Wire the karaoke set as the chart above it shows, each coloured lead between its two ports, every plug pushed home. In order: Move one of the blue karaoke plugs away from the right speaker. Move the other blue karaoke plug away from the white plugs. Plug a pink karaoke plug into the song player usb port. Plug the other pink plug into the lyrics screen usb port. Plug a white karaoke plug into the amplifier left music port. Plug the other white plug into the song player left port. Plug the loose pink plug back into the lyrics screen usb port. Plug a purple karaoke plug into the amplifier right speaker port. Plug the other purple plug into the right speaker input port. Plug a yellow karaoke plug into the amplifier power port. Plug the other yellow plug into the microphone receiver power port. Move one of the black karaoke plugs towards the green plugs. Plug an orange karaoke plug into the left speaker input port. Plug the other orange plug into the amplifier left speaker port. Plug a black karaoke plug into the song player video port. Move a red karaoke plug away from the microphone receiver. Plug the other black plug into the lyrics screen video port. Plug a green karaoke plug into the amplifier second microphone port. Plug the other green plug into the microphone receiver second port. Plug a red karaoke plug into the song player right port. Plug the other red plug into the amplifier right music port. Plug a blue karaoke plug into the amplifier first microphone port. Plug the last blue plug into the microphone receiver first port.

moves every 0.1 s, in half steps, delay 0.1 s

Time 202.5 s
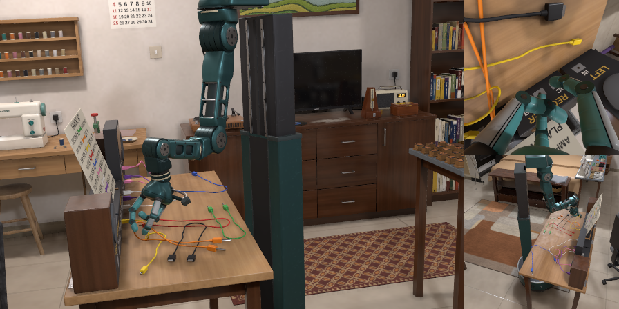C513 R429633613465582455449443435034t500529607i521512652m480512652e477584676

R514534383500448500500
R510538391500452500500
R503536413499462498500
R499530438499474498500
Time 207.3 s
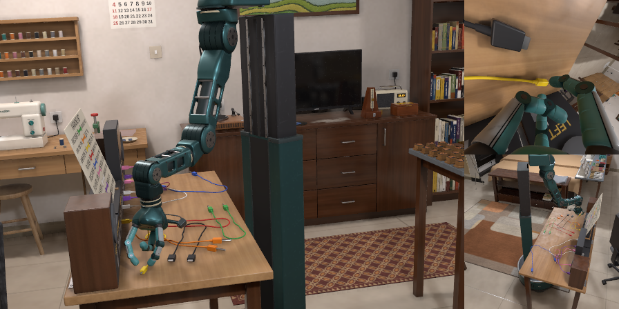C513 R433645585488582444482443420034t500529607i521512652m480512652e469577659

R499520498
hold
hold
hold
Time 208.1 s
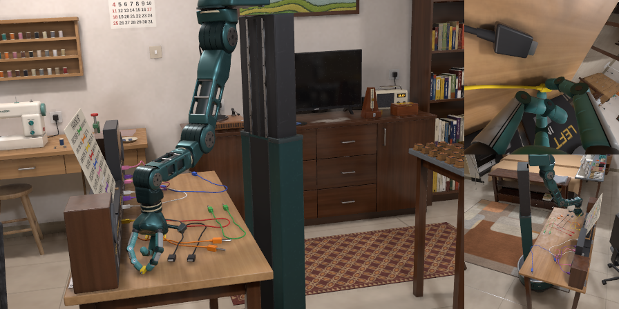C513 R433648585488582444482443420021t500529607i513507650m489506650e469577658

Ri482490488m518490487
Ri482490488
hold
Rm517490488
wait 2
R500476500
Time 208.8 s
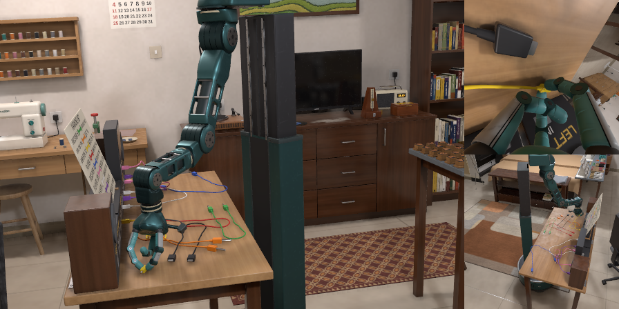C513 R433648585488582444482443420020t500529607i512507649m490506649e469577658

R501452502498504501500
R500446510498520501500
R501456522498536501500
R500468527498548501500
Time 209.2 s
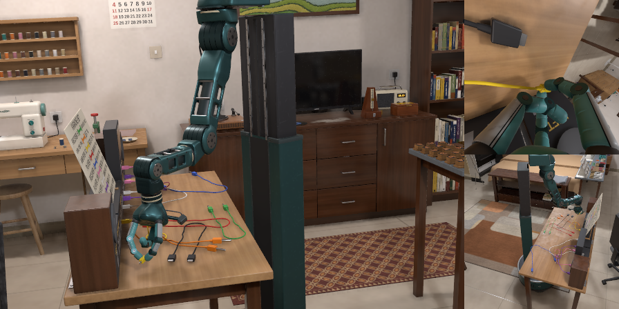C513 R433640586485582444478442421020t500529607i512507649m490506649e471578661

R499482528498554501500
R499490528498556501500
R499496528498556501500
R499500528498554501500
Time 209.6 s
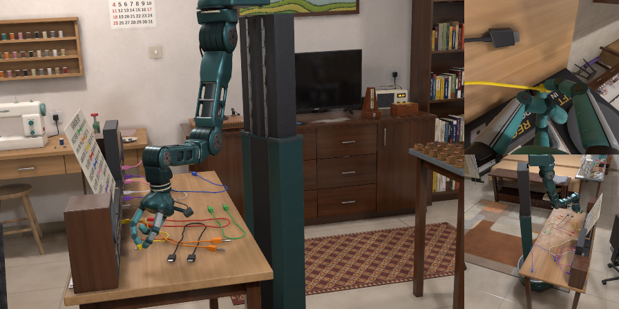C513 R432634593464581453451441436020t500529607i512507649m490506649e475581666

R497504527498554501500
R497506527498556501500
R496510525498554501500
R487520519498550501500
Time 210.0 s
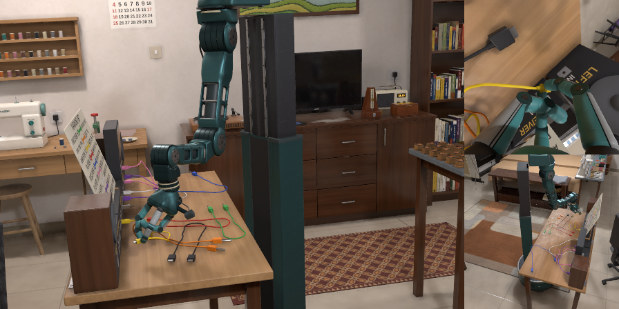C513 R431634600447580470431440461020t500529607i512507649m490506649e478582669

R476532515500542500500
R468536504500526500500
R466534495500512500500
R480524493
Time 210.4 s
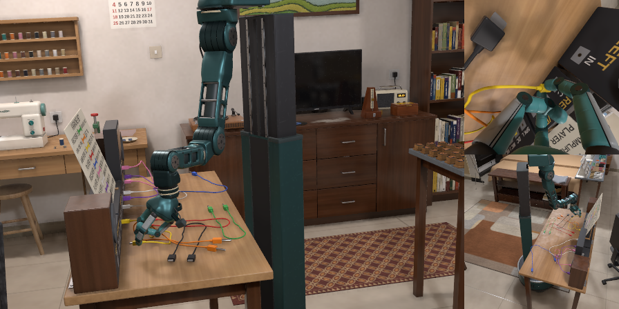C513 R427638605440579486423439483020t500529607i512507649m490506649e476581667

R492510493
hold
hold
R499506496
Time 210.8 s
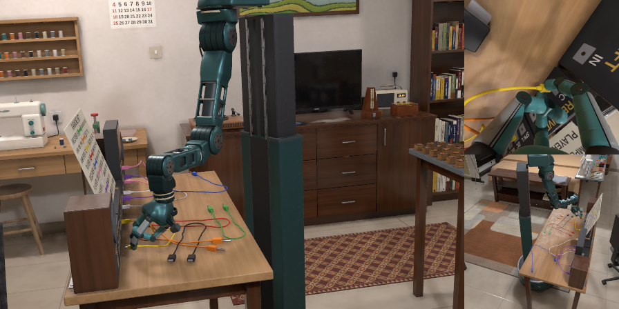C513 R424641604440579487422439484020t500529607i512507649m490506649e475581665

hold
hold
hold
hold
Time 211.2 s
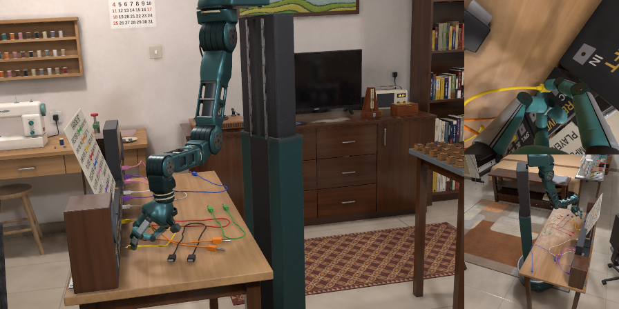C513 R424641604440579487422439484020t500529607i512507649m490506649e475581665

hold
hold
hold
R491506494
R482506493503498500500
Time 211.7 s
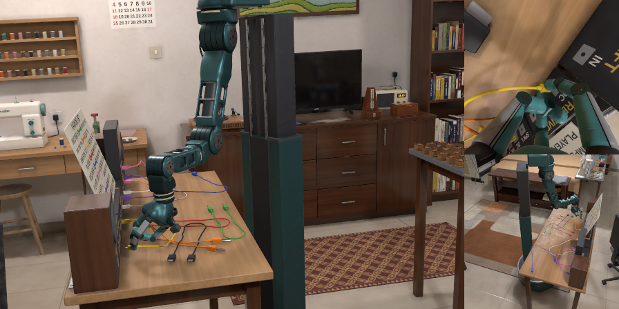C513 R424641604440579487422439484020t500529607i512507649m490506649e475581665

R480506493
R481504491
R481504491
R482502493
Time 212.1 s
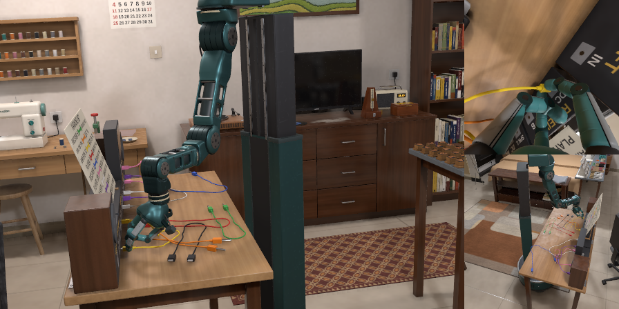C513 R421641603440579487423439483020t500529607i512507649m490506649e473580663

hold
hold
hold
R483506490
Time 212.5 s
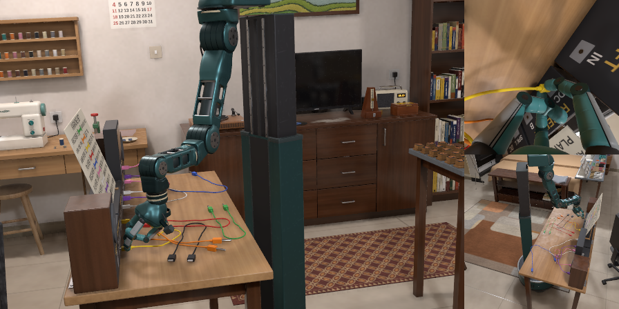C513 R419641603440579488423439482020t500529607i512507649m490506649e472579662

R475506489
R471506487
R468508486
hold
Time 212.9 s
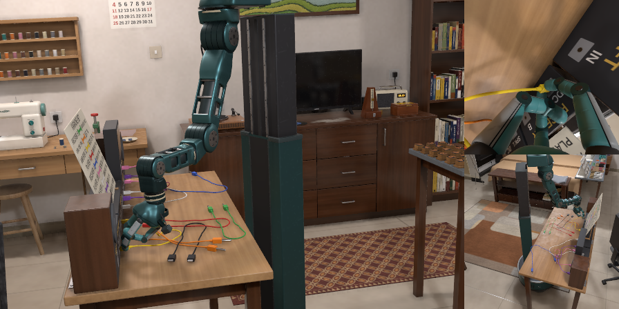C513 R418641603441579487423439482020t500529607i512507649m490506648e471578661

Rt500500498
R485506489
R493506490
R501506494
